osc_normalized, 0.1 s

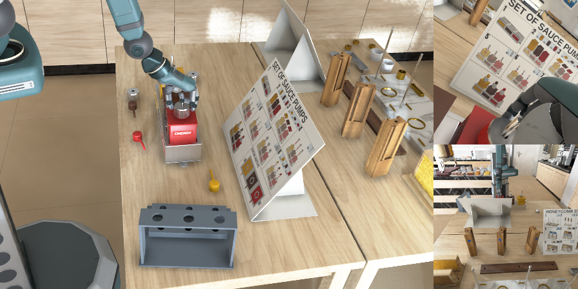R 492 -181 971, 4 6 -100, 86 -51 0, 30, tips 15 16 124, 15 78 126, 7 45 69. Base. Camera 23 -1144 1723, 41 65 -64, 88 -48 7

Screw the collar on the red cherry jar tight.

[0.000, 0.000, 0.000, 0.000, 0.000, 0.000, 0.51, -0.046, 0.024, 0.000, 0.039, -0.028, 0.000, 0.000, 0.000, 0.000, 0.000, 0.000, 0.000]
